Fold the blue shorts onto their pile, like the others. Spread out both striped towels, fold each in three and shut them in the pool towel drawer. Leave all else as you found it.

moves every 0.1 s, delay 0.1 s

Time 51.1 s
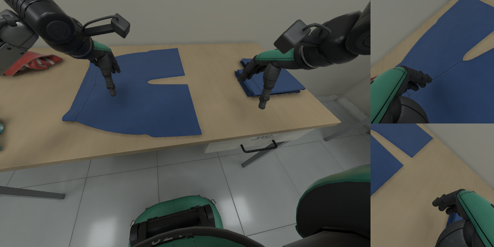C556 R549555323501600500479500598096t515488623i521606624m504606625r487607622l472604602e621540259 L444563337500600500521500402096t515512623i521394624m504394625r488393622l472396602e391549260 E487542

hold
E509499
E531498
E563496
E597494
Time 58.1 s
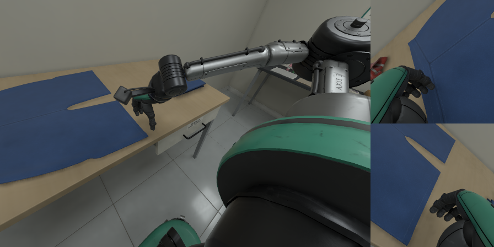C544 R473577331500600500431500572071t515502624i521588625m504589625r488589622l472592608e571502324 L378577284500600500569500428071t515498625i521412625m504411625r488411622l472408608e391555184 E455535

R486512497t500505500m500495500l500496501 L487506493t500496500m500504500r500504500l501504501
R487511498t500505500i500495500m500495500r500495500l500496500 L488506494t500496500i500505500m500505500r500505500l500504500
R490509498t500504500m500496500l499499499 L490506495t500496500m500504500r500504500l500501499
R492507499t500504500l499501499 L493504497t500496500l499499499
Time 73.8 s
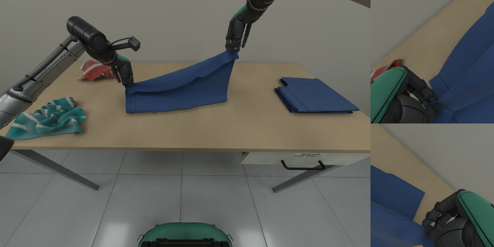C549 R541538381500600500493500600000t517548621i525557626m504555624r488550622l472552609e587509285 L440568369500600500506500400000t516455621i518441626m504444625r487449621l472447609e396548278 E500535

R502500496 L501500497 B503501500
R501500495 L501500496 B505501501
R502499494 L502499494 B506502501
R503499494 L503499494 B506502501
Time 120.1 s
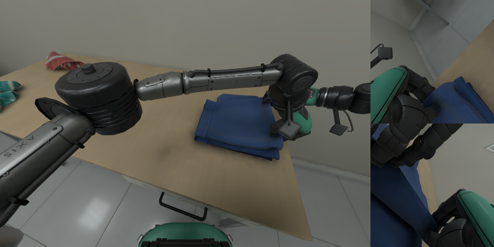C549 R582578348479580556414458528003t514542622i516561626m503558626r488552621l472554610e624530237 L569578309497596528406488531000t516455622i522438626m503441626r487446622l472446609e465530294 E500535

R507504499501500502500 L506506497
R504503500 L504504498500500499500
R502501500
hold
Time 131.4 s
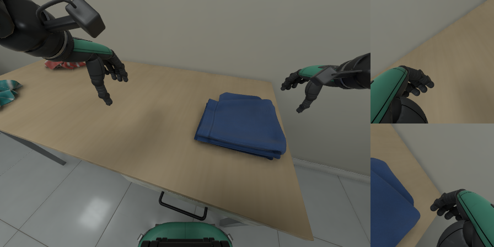C549 R584560335514597522497478598080t515499625i521594625m504594625r487594622l472595607e625531230 L451545325501600509490509401080t515501625i521406626m503406625r488405622l472405607e376515253 E500535

R456498514512501506500e488556531
R439494518514498506500e486543539
R434489517514497506500e486529540
R443487512513497505500e489517532
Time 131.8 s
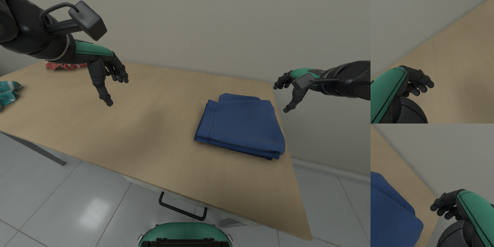C549 R577561339510595531502469595080t515499625i521594625m504594625r487594622l472595607e623545236 L451545325501600509490509401080t515501625i521406626m503406625r488405622l472405607e375516253 E500535

R461489506510497504500e492506521
R473491503507497503500e495503514
R477491501506498503500e495501512
R482493501505498502500e497500509
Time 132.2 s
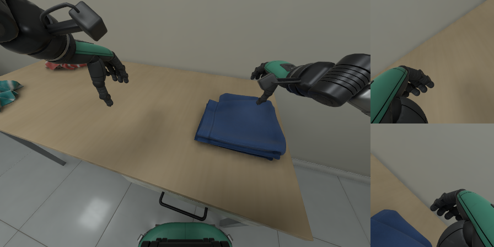C549 R557555343502589546501454589080t515499625i521594625m504594625r487594622l472595607e619550248 L451545325501600509490509401080t515501625i521406626m503406625r488405622l472405607e375516253 E500535

R487495501e498500507
R494498500502499501500
hold
R500500499500500500500
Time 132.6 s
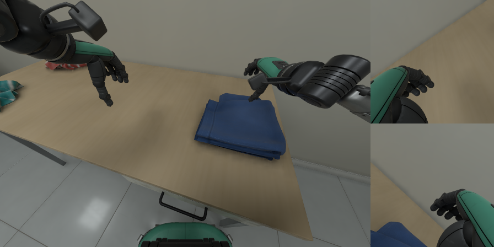C549 R552553344500587550500450587080t515499625i521594625m504594625r487594622l472595607e618550249 L451545325501600509490509401080t515501625i521406626m503406625r488405622l472405607e376516253 E500535

hold
hold
B499501500
B497503499
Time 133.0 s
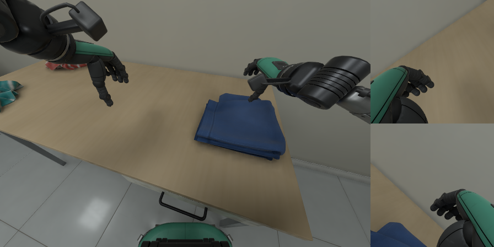C549 R552553344500587550500450587080t515499625i521594625m504594625r487594622l472595607e618550249 L451545325501600509490509401080t515501625i521406626m503406625r488405622l472405607e376516253 E500535

B492506497
B487510494
B482514492
B478518491
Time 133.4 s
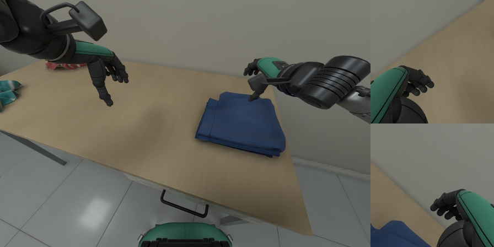C549 R552554343500587550500450587080t515499625i521594625m504594625r487594622l472595607e618550249 L451546325501600509490509401080t515501625i521406626m503406625r488405622l472405607e375516252 E500535

B474521490
B470525488
B466528486
B462530484
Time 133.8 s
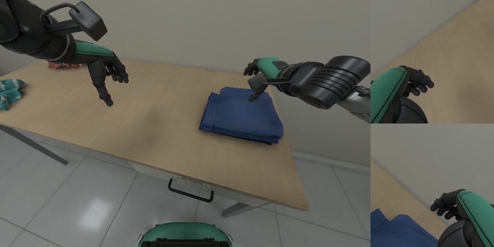C549 R552553344500587550500450587080t515499625i521594625m504594625r487594622l472595607e618550249 L451546325501600509490509401080t515501625i521406626m503406625r488405622l472405607e375516252 E500535

B460532483
B457535482
B455537481
B453538481
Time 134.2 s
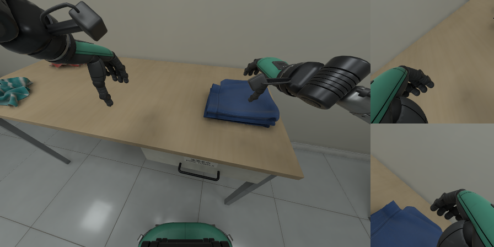C549 R552553344500587550500450587080t515499625i521594625m504594625r487594622l472595607e616550246 L451545325501600509490509401080t515501625i521406626m503406625r488405622l472405607e374516251 E500535

B452539480
B451540480
B451541479
B451541480
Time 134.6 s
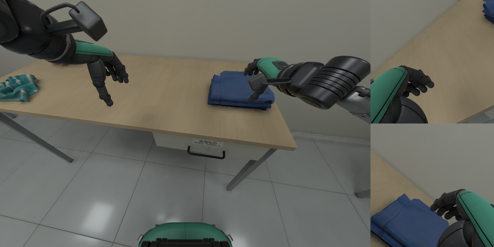C549 R552553344500587550500450587080t515499625i521594625m504594625r487594622l472595607e616550246 L451545325501600509490509401080t515501625i521406626m503406625r488405622l472405607e374516251 E500535

B452540480
B453539480
B454537480
B456536482
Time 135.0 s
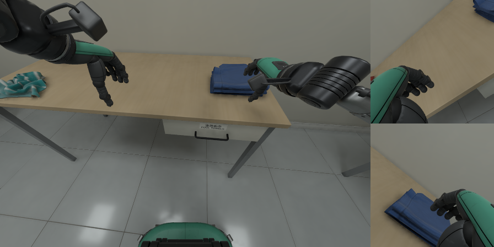C549 R552553344500587550500450587080t515499625i521594625m504594625r487594622l472595607e618550250 L451545325501600509490509401080t515501625i521406626m503406625r488405622l472405607e376516253 E500535

B458534483
B461532484
B464529485
B468526487
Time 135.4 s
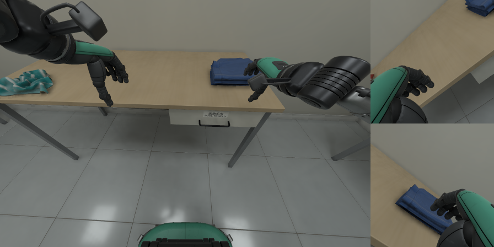C549 R552553344500587550500450587080t515499625i521594625m504594625r487594622l472595607e618550250 L451545325501600509490509401080t515501625i521406626m503406625r488405622l472405607e376516253 E500535

B472523488
B476519490
B480516492
B484512494
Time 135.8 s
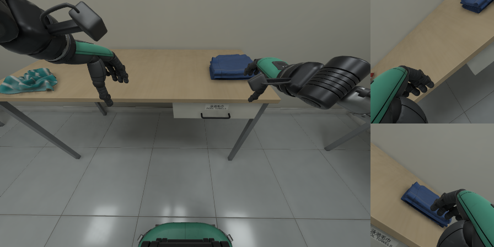C549 R552553344500587550500450587080t515499625i521594625m504594625r487594622l472595607e618550250 L451545325501600509490509401080t515501625i521406626m503406625r488405622l472405607e376516253 E500535

B489509495
B494505497
hold
hold
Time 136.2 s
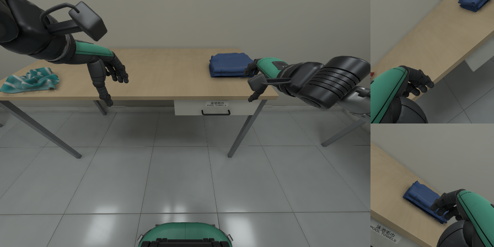C549 R552553344500587550500450587080t515499625i521594625m504594625r487594622l472595607e618550250 L451545325501600509490509401080t515501625i521406626m503406625r488405622l472405607e376516253 E500535

hold
hold
hold
hold
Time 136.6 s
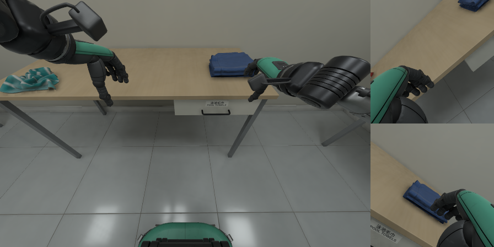C549 R552553344500587550500450587080t515499625i521594625m504594625r487594622l472595607e618550249 L451545325501600509490509401080t515501625i521406626m503406625r488405622l472405607e375516253 E500535

hold
hold
R499506501501500500500r500499500l500499501
R498513503502500500500t500507501i500496501m500498500r500497500l500497501
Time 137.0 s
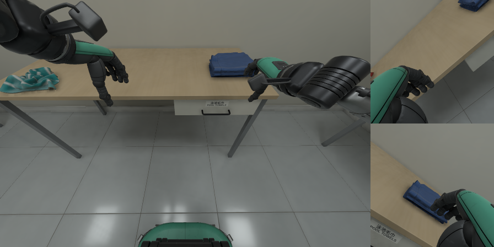C549 R552553344500587550500450587080t515499625i521594625m504594625r487594622l472595607e618550249 L451545325501600509490509401080t515501625i521406626m503406625r488405622l472405607e375516253 E500535

R498520504503500500500t500501500i500498500r500498500l500498501
R498523506504500500500t500503500m500499500r500496500l500498501
R498527507505500500500t501513500i500494500m500496500
R497530507505500500500t500502500i500498500m500495500r500496500l500498501
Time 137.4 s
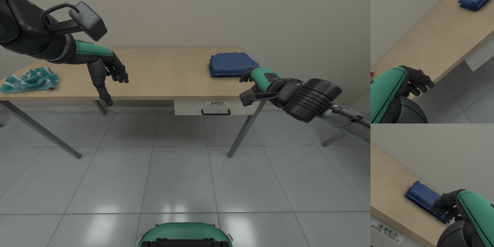C549 R551562346500584554500446584074t515503625i521592626m504593625r487591622l472592608e618553248 L451545325501600509490509401080t515501625i521406626m503406625r488405622l472405607e376516253 E500535

R497532507505500500500t500501500i500497500
R497534508506501500500t500503500i500497500r500497500l500497501
R496535509506501501500t500499500i500500499m500498500e492519496
R496536509506500501500t500501499i500497500m500496500r500497500l500497500e491519497
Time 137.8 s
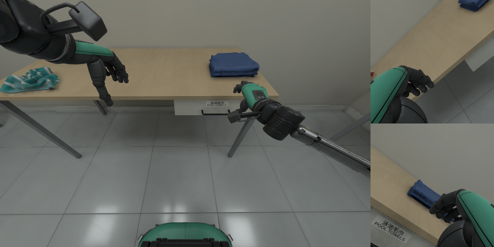C549 R550576350501579561500439579063t515509625i521587626m504588625r487587622l472589609e615560246 L451545325501600509490509401080t515501625i521406626m503406625r488405622l472405607e376516253 E500535

R496536509506500500500t500500499i500499500m500499500e490521496
R496537509506500500500t501512499i500493500m500497499r500496500l500497500e487524496
R497535509506500500500t500502500i500496500m500497500l500498500e486523496
R497535508506500500500t500506500i500496500r500497500l500497500e485522496
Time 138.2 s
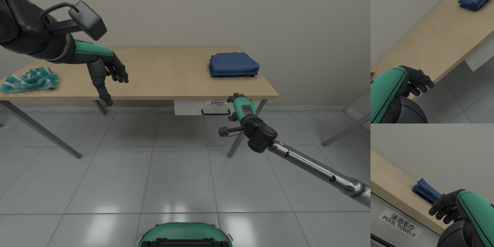C549 R548591354500574567500433574054t516514624i521583625m504584625r488583622l472586609e611569244 L451545325501600509490509401080t515501625i521406626m503406625r488405622l472405607e376516253 E500535

R497533507506501500500t500514498i500492499m500493499r500498500e484521496
R497531507506501500500t500501500i500497500m500496500r500497500l500497500
R497528507505500500500t500502500i500497500
R497524507504500500500t499494501m500499501r500498500l500498500
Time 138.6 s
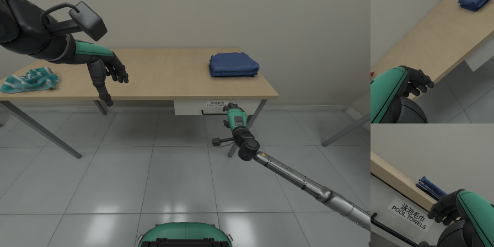C549 R547605358501568573501427568042t515521624i521577625m504579625r488580622l472582609e604578243 L451545325501600509490509401080t515501625i521406626m503406625r488405622l472405607e376516253 E500535

R498520505503500500500m500498500r500498500l500498500
R498516504503500500500t500498500r500498500
R499509502
hold
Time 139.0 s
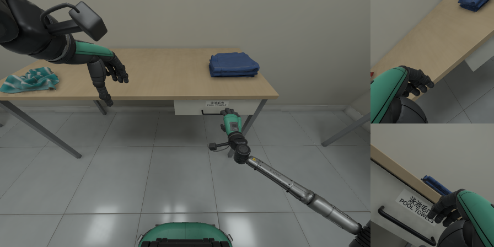C549 R546613360500564576500424564045t515517624i521576625m504577625r488578622l472580609e599584242 L451545325501600509490509401080t515501625i521406626m503406625r488405622l472405607e376516253 E500535

Ri500501500
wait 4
R501499500
hold
hold
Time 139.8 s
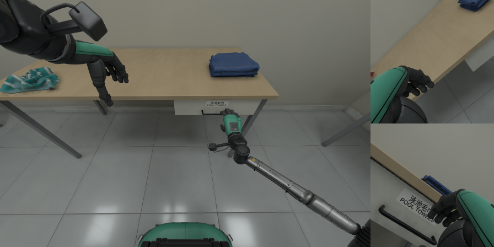C549 R546613360500564577501423564045t515517624i521577625m504577625r488578622l472580609e598584242 L451545325501600509490509401080t515501625i521406626m503406625r488405622l472405607e376516253 E500535

hold
R497502505502500500500t500502500i500499500r500498500l500498500
R495505511504500500500t500507499i500496500m500498500r500497500l500497500
R494507515505500500500t500501500i500499500m499500500e486507511
R494508517506500500500t500508499i500496500m500497500r500498500l500498500
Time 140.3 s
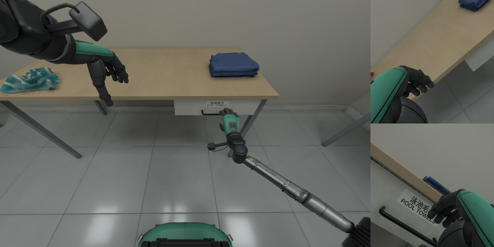C549 R545614362500562578501422562042t515519624i521576625m504577625r488576622l472578609e596586243 L451545325501600509490509401080t515501625i521406626m503406625r488405622l472405607e375516253 E500535

R494509519506500500500t500499500i500498500m500498500
R493509519506500500500t500503500m500499500r500498500l500498500
R494508517504500500500t501510498i500494499m500497499r500498500l500498500
R496508515503501500500t500500501i500499500m500499500
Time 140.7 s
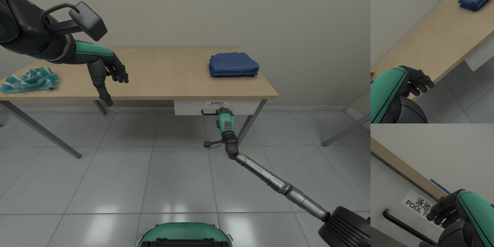C549 R542618370500555583500417555036t515523624i521573625m504574625r488574622l472576609e588588249 L451545325501600509490509401080t515501625i521406626m503406625r488405622l472405607e376516253 E500535

R498507513t500505499i500496499m500497500
R499507512t499493502i500502501m500499501
R500506512t500495501
R501507511
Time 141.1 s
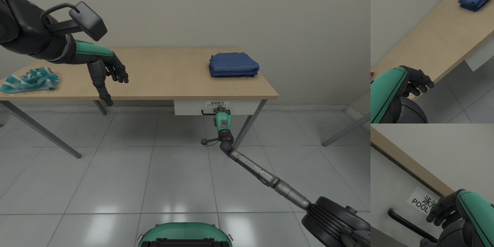C549 R541622377501553585501415553031t515525624i521570625m504572625r488572622l472575609e582589255 L451545325501600509490509401080t515501625i521406626m503406625r488405622l472405607e376516253 E500535

R501506510t500498500i500501500
R500505508
R500503506
R501503503
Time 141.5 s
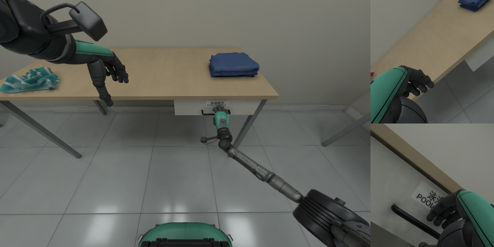C549 R541624381501553585501415553035t515522625i521572626m504572626r488572622l472575609e579589258 L451545325501600509490509401080t515501625i521406626m503406625r488405622l472405607e376516253 E500535

hold
hold
hold
R500499500t500506500i500494500m500495500r500495500l500495500
hold
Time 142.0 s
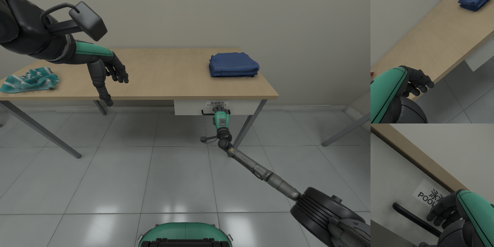C549 R542625382501553585501415553033t515523625i521571626m504571626r488571622l472573609e579589259 L451545325501600509490509401080t515501625i521406626m503406625r488405622l472405607e376516253 E500535

Rt500506500i500494500m500494500r500495500l500495500
Rt500502500i500498500m500498500r500495500l500495500
Rt500509498i500495499m500497499
Rt500502500i500498500m500497500r500498500
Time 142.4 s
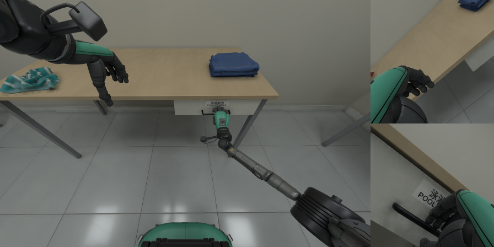C549 R542625382501553585501415553022t515528625i521565626m504566626r488565622l472567609e579589259 L451545325501600509490509401080t515501625i521406626m503406625r488405622l472405607e376516253 E500535

Rt500505498i500496499m500498499r500499500
Rt501512496i500493498m500496499
Rt500502500i500496500m500496500r500495500l500494500
Ri500498501
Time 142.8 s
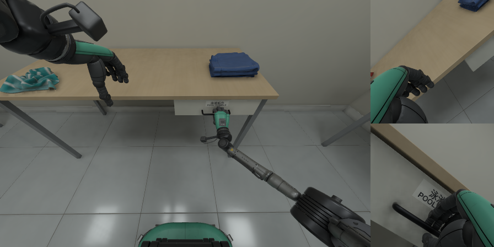C549 R542625382501553585501415553007t516538622i521558624m504562624r488564622l472566609e579589259 L451545325501600509490509401080t515501625i521406626m503406625r488405622l472405607e376516253 E500535

Rt499491502i500499501m500497500r500495500l500494500
Rt500494501i500496500m500496500r500495500l501494500
Ri500495500m500496500r500495500l501494500
Ri500495500m500496500r500499500l500495500
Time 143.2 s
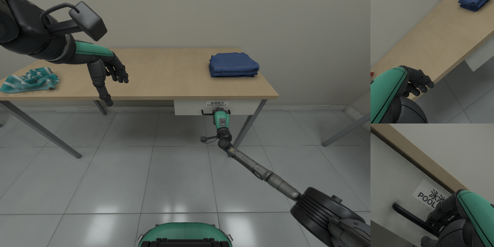C549 R542624382501553585501415553011t515530624i521556625m504557625r488558622l472557610e579589259 L451545325501600509490509401080t515501625i521406626m503406625r488405622l472405607e376516253 E500535

Ri500495500m500495500r500501499l500498500
Ri500500499l500500499
Rt500506499i499496498m500499499r500499499l500498499
Rt501518495i499490496m500497498
